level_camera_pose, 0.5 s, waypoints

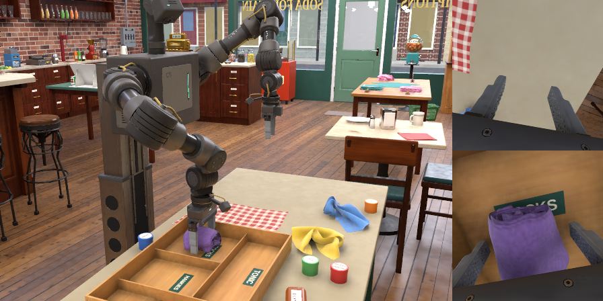R -72 628 1246, 0 100 0, -39 0 -92, 110. L 174 409 1738, 0 100 0, 33 0 94, 59. Base. Camera 657, 0 26 96, 100 0 0
R482657562500600500461500408110 L543602685500600500533500594059 B500500500

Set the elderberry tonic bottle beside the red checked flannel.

R482646562500600500461500408110
